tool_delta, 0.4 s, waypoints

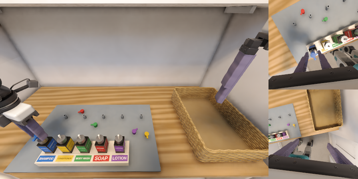R 277 169 169, 0 100 0, 94 0 -34, 128. L -384 395 222, 0 100 1, 96 0 -27, 42. Base. Head 20 37. Camera 562, 0 60 80, 100 0 0

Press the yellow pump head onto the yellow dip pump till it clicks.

R500500500 L501502479 B500500500
